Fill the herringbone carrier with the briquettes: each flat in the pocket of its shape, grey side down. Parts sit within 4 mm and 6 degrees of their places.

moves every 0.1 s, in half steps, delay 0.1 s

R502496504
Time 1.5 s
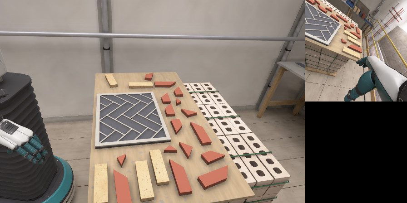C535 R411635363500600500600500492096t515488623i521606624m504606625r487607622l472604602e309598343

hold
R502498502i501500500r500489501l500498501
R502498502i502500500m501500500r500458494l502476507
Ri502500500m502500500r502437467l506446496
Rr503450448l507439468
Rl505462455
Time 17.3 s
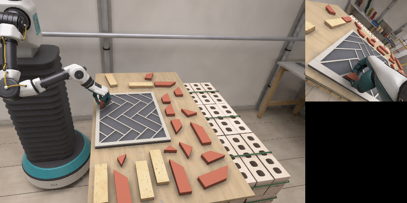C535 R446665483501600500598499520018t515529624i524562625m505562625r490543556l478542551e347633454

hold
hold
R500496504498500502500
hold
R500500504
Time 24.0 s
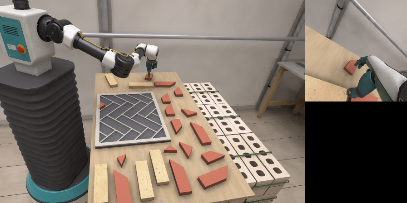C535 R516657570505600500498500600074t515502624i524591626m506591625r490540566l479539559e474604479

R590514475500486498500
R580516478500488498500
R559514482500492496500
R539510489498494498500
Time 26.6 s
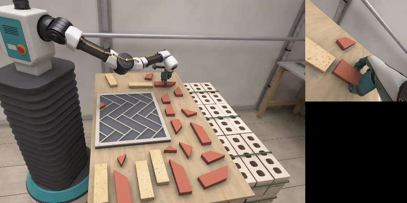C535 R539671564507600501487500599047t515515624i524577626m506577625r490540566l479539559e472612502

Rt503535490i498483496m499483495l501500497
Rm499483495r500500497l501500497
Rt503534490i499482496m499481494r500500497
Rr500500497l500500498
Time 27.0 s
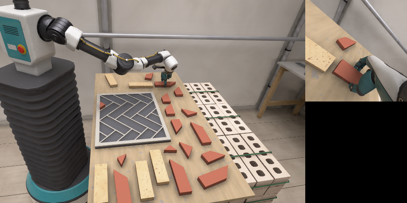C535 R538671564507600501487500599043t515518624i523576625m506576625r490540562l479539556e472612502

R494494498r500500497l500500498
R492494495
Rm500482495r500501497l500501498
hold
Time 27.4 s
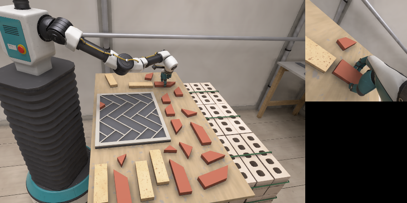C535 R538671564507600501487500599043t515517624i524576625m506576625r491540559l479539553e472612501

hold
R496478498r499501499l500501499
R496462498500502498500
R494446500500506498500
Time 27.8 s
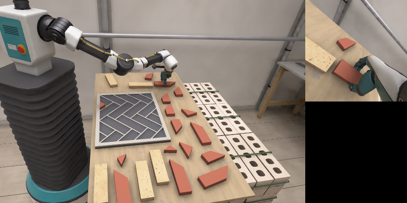C535 R538668564507600501488500599043t515517624i524576625m507576625r490542557l478541552e472611498

R490440501498514500500r500501499l500501499
R486446505496524500500
R481460509494532500500
R477474510494536502500
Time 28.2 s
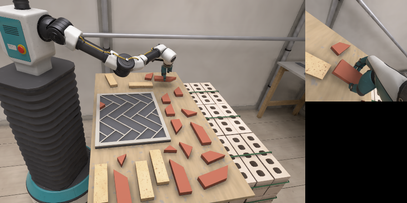C535 R536659565507600497503503600043t515517624i524576625m507576625r490542556l478542551e473608490

R477480510496538502500
R479486510496540502500
R481490511494540502500
R479494510494540502500
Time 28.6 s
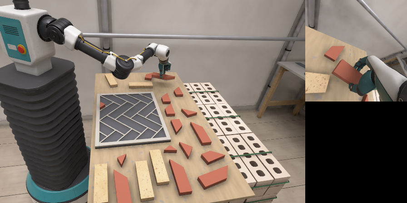C535 R532656567504599491531507595043t515517624i524576625m507576625r490542556l478542551e472610486

R479494510494538502500
R481494511494538504500t504535489
R481494511496540504500
R481496511496540504500
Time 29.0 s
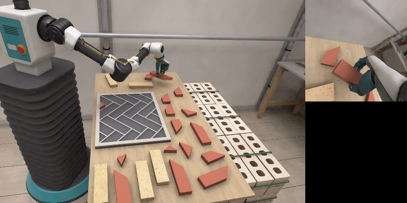C535 R529656569499599487557512581043t516518624i524576625m507576626r490542556l478542551e469616490

R479496510494538504500
R481496511494538504500
R481498509496538506500
R481498509496536506500
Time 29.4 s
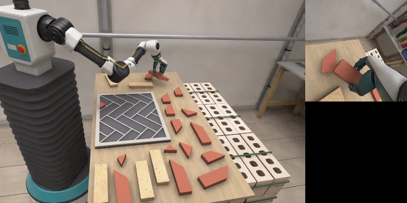C535 R525657571491598484577517562043t516518624i524576625m507576626r490542556l478542551e465623499

R483496507496534504500
R486496505498526502500
R490496503498518502500
R494494502500510502500
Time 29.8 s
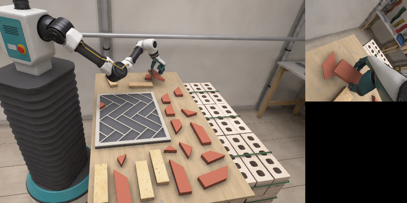C535 R522657572486598485587520545043t516518624i524576625m507576626r490542556l478542551e462626505

hold
hold
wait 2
R498496498
R500496498
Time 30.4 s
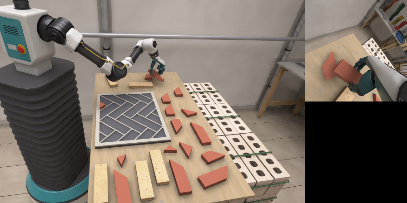C535 R522657572485598485588520543043t516518624i524576625m507576626r490542556l478542551e462626505

hold
hold
hold
B500501498
B501505492
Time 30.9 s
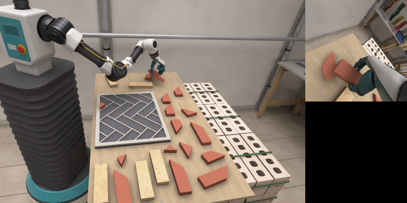C535 R522657572485598485588520543043t516518624i524576625m507576626r490542556l478542551e461626505

B503510483
B505516473
B507522464
B509527455
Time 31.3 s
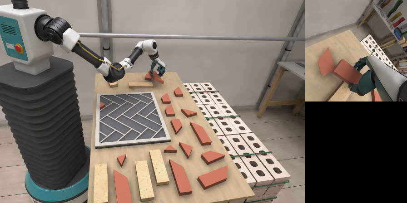C535 R521657563484598486591520537043t516518624i524576625m507576626r490542556l478542551e456626501

B511531447
B512535440
B513539434
B515542429
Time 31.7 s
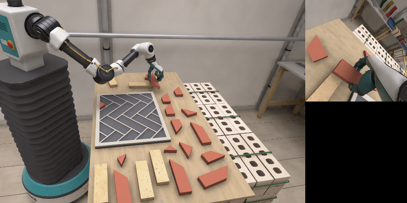C535 R517657544481598489596520521043t516518624i524576625m507576626r490542556l478542551e441626494

B516544424
R498496502498500500500 B517546420
B518548418
B518548417
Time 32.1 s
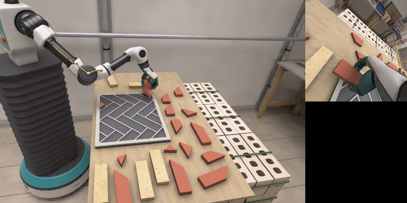C535 R505657519479598493598520498043t516518624i524576625m507576626r490542556l478542551e421626488

B518549416
B518548417
R500494502 B517547420
B516545423
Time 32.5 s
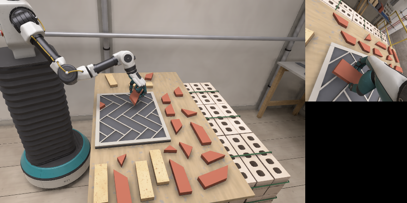C535 R487657496478598499594520474043t516518624i524576625m507576626r490542556l478542551e398626487

B515542428
B514539432
B513536438
B511532445
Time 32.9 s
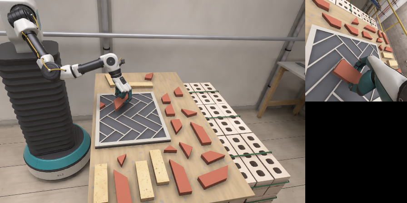C535 R469657482479598503587520456043t516518624i524576625m507576626r490542556l478542551e379626490

B509528453
B507523461
B506518470
B504512479
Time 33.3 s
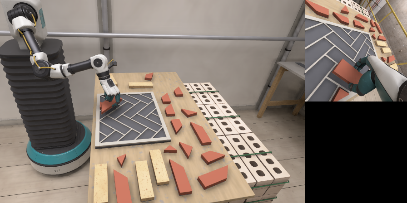C535 R456657475479598505581520446043t516518624i524576625m507576626r490542556l478542551e369626494

B502506489
R498496500
hold
hold
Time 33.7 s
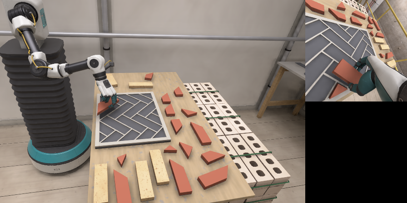C535 R455657473479598506580521444043t516518624i524576625m507576626r490542556l478542551e367626495

hold
hold
R503504516496496500500
R506516525496494500500
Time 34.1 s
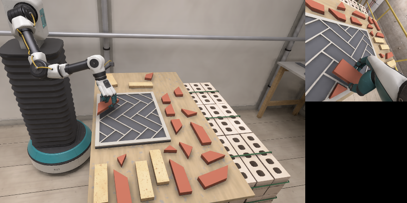C535 R455657474479598505580520444043t516518624i524576625m507576626r490542556l478542551e367626495

R506524523496494498500
R503520512
R500516506
R498508504
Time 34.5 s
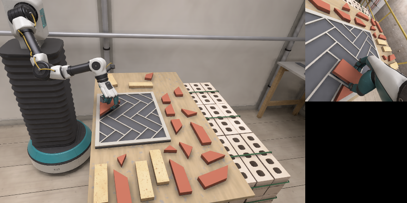C535 R456663477480598503582518447043t516518624i524576625m507576626r490542556l478542551e367630500

R496502502
hold
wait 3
R500494500
R500496500
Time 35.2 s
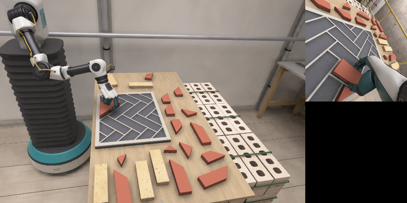C535 R456664477480598503582518446043t516518624i524576625m507576626r490542556l478542551e367630500

R498500500
R498504502
R498504502
R498502502
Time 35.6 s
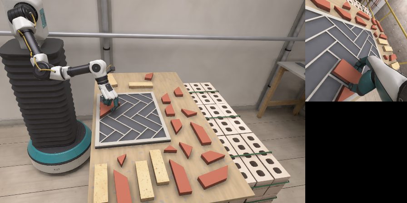C535 R456666477480598503582518446043t516518624i524576625m507576626r490542556l478542551e367630500

R498500502
hold
hold
hold
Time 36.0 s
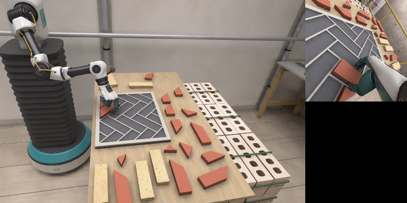C535 R456667477480598502582518447043t516518624i524576625m507576626r490542556l478542551e367631500

Rt501518497i498491499m500491498
R498492502t499500500i500499500m500499500
R496480502t500498500i500502500m500502500
R498466500t500497500i501504500m500504500
R509456487500500498500t500490500i500510500m500510500r500499502l500499501
R522454470498504494500t500485500i500514500m500514500r500497503l501497503
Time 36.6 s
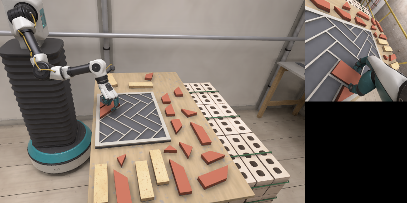C535 R457663477480598502583518447050t516514625i524579626m507579626r490542556l478542551e368629499

R540462449497506486500t499489500i499510500r500499506l500499504
R553476434497508482500r500499504l500499503
R556494428495508482500m499501500r500500503l500501504
R553506434495508482500t500501500r500500502l501499504
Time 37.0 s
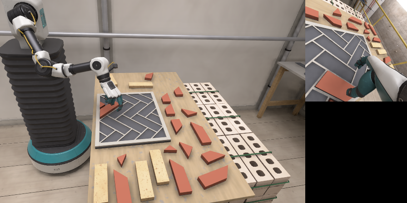C535 R466656465490599502581509443075t515501625i524591626m507592626r490540562l478540555e376622499

R540514449495506484500t500501500r500500502l501499504
R527512466497506488500r500500502
R511508485r500500502
Rr500500502
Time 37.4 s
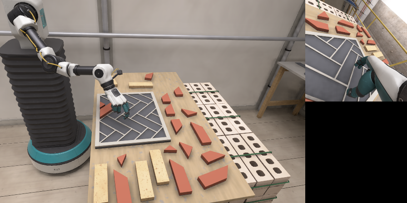C535 R475660455499600501579501439074t515502625i524591626m506592626r490540564l479539559e382618502

R498498502498500498500
hold
hold
hold
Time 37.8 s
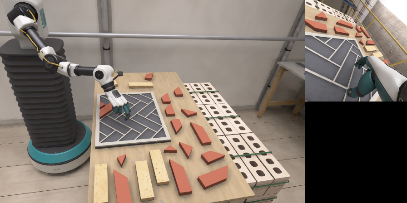C535 R475660454500600500579500439074t515502625i524591626m506592626r490540566l479539560e382618502

B500498503
B499493509
B498487516
B497482523
B497478530
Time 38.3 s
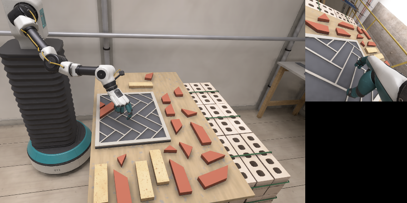C535 R480660456500600500581500442074t515502625i524591626m506592626r490540566l479539560e386618500

B496474536
B496469541
R498494504 B496465546
B496461551
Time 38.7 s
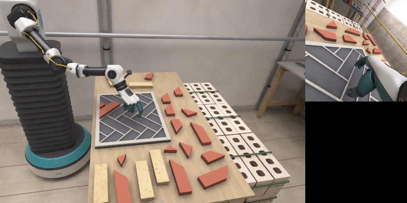C535 R494660463500600500587500451074t515502625i524591626m506592626r490540566l479539560e397618496

B495459555
B495456559
B495454561
B495453563
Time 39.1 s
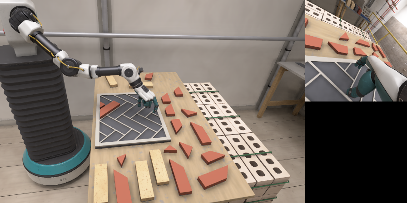C535 R512660474500600500593500464074t515502625i524591626m506592626r490540566l479539560e409618493

B494452564
B494451565
B495452564
B495454562
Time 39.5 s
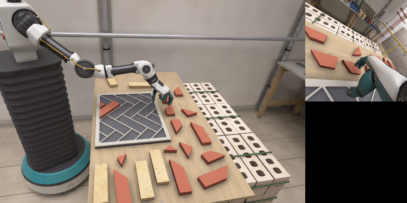C535 R534660495500600500599500484074t515502625i524591626m506592626r490540566l479539560e432618492

B495454560
B495457557
B496459555
B496462551
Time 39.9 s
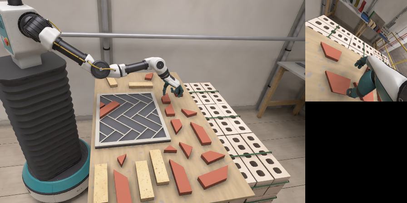C535 R549660515500600500600500502074t515502625i524591626m506592626r490540566l479539560e448618495

B496466545
B496470540
B496474534
B497479528
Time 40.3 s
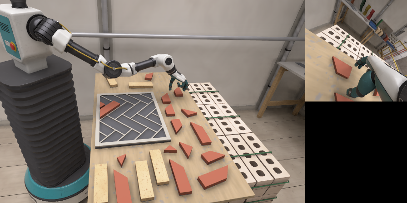C535 R558660532500600500599500515074t515502625i524591626m506592626r490540566l479539560e460618498

B498484522
B498489516
B499494508
hold
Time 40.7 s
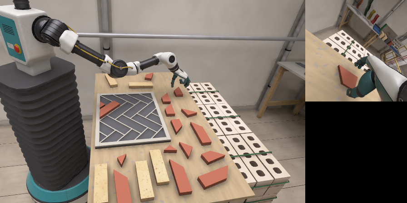C535 R561660540500600500598500520074t515502625i524591626m506592626r490540566l479539560e464619500

hold
hold
hold
hold
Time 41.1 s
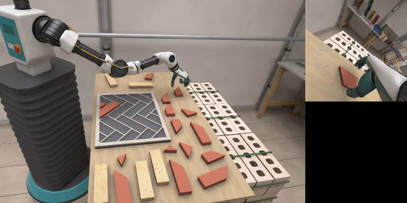C535 R561660541500600500598500521074t515502625i524591626m506592626r490540566l479539560e464618500

R496514496t500504500i500496500m500495500
R494530494
R494540494t500504500i500496500
R494538496t500504500i500496500m500495500
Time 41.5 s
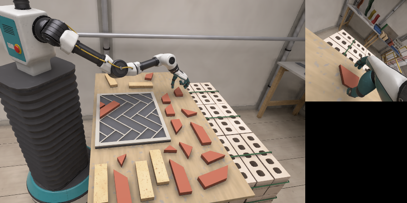C535 R561665540500600500598500520067t515505625i524588626m506587626r490540566l479539560e464620500

R494530498t500504500i500496500m500495500
R496518500500502500500t500504500i500496500m500495500
R496506500t500504500i500496500m500494500
R496498500t500504500i500495500m500494500
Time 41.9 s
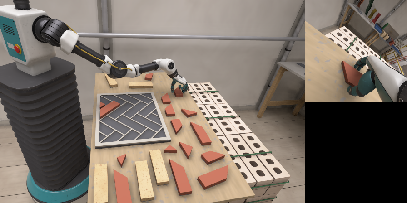C535 R561671540500600500598500520058t515510625i524583626m506582626r490540566l479539560e463620502

Rt500504500i500495500m500494500
Rt500504500i500495500m500497500
Rt500504500i500495500m500500499
Rt500504500i500495500
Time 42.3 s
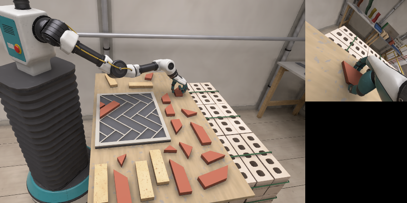C535 R561671540500600500598500520048t515514625i524577626m506577626r490540566l479539560e463620502

Rt500505499i500497499m500495498
Rt501518497i499491499m500489498r500501498l500501498
Rt502531493i499485497m500484496r500500497l501500497
Rt503534490i498483496m500483495r500500497l501500497
R496492500t503536490i498482496m500482495r500500497l501500497
